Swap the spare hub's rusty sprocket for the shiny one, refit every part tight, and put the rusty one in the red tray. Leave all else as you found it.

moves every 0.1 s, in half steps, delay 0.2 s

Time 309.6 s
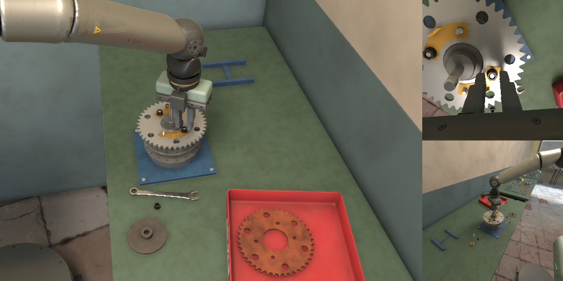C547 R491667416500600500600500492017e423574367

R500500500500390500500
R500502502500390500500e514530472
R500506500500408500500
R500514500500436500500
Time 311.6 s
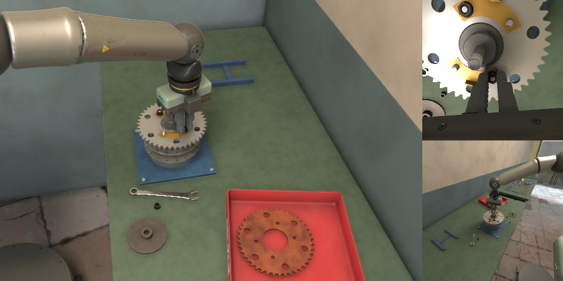C547 R491669416500600500593500537011e425578363

R500500500498606500500e490480530
R500500500500604500500
R502500500500604500500
R502500500500606500500
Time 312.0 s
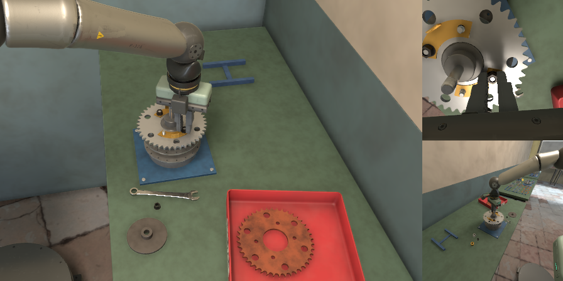C547 R491669416500600500591500459011e423573370

R502500500500606500500
R502500500500606500500e494486528
R502500500500606500500
R502500500500606500500
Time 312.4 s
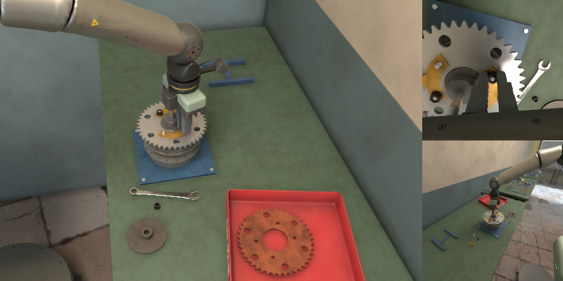C547 R491669416500600500534500406011e421569377

R502500500500606500500
R502500500500604500500
R502500498500604500500e494494528
R502500498500606500500
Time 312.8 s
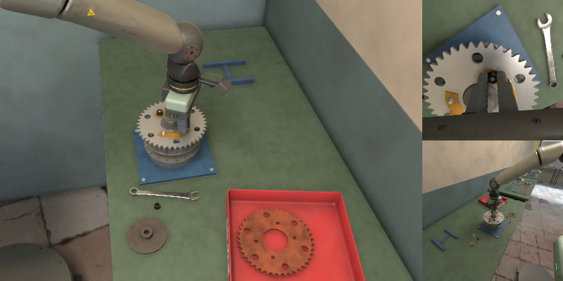C547 R491670416500600500457500410011e419566385

R502500498500594500500
R502500498498568500500
R502500498498542500500
hold
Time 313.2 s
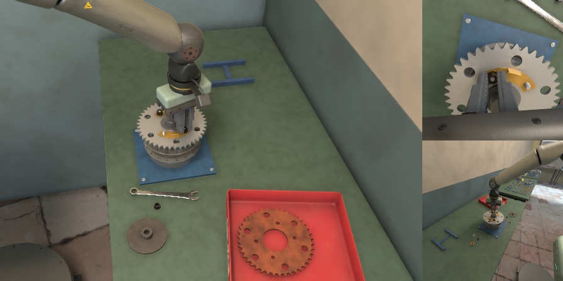C547 R491670416500600500411500455011e418565390

R502500500500508500500
hold
hold
R500500500500540500500
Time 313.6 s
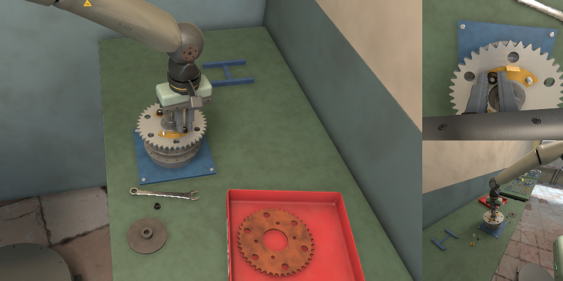C547 R491670416500600500407500462012e418565391

R500500500500572500500e496496516
R500500500500554500500
R502500500500522500500
hold
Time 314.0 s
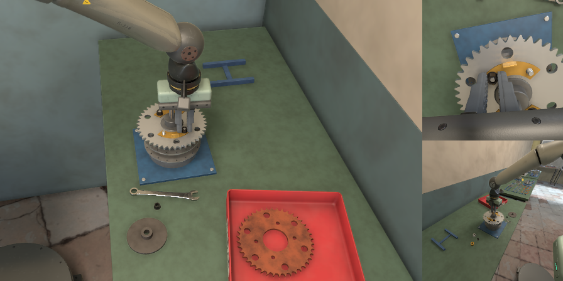C547 R491670416500600500400500494013e417564393

hold
R500500500500498500510
R500500500500498500505
hold
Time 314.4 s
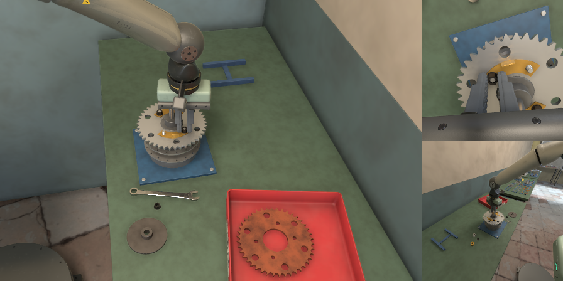C547 R491670416500600500400500497015e417564393

hold
hold
R500488500
R500472500
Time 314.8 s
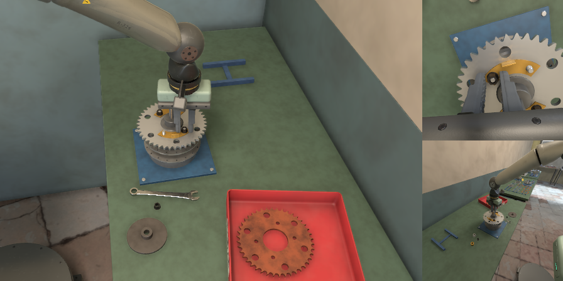C547 R491669416500600500400500497018e417564393

R500448500
R500432502
R498434508500490500500
R496450516500476500505
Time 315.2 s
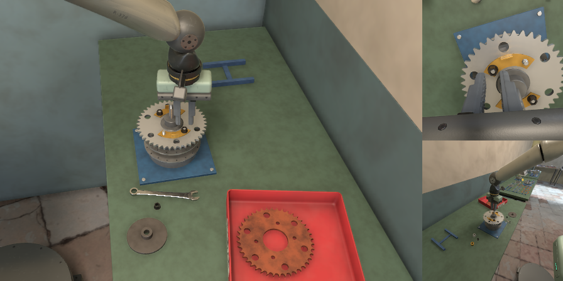C547 R491659416500600500400500497018e413561393

R494472532500454500500
R490490546498432500500
R487500562500412500500e508506500
R485502568500400500500e512510498
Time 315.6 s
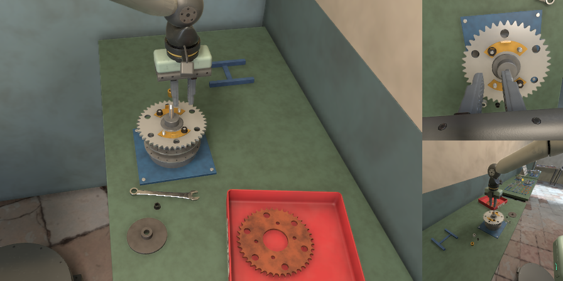C547 R490652422500600500407500464023e411559394

R485502568500396500500
R483504572500396500500
R483522572500396500500
R485544570500396500500
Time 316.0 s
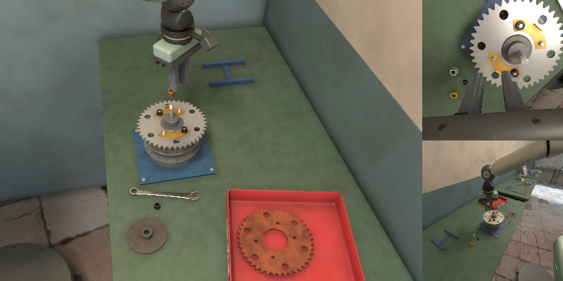C547 R486652438500600500459500409023e414562394

R485566570500396500500e544540510
R485580570500396500500
R485586568500398500500
R485588566500404500500
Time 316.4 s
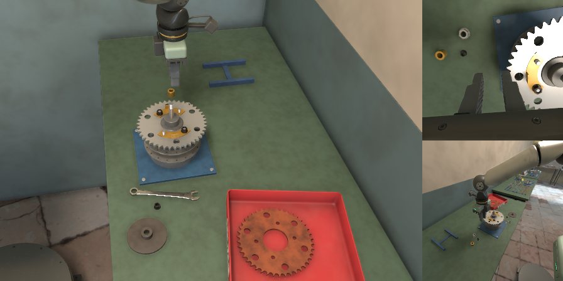C547 R483666453500600500537500407023e423570397

R489586552500424500500
R492580538500446500500
R494558522502468500500
R498536508502488500500
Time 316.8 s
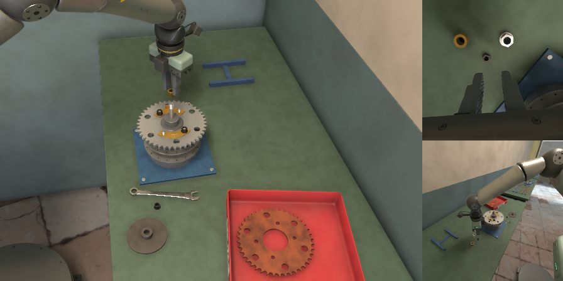C547 R480684465500600499582500443023e432582403

R500516500500498500500
hold
hold
hold
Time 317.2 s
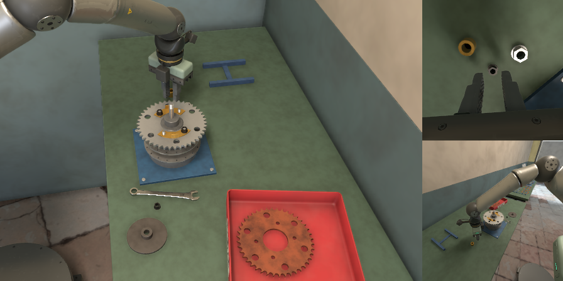C547 R480689466500600500585500448023e433585404

hold
hold
R500502500
hold
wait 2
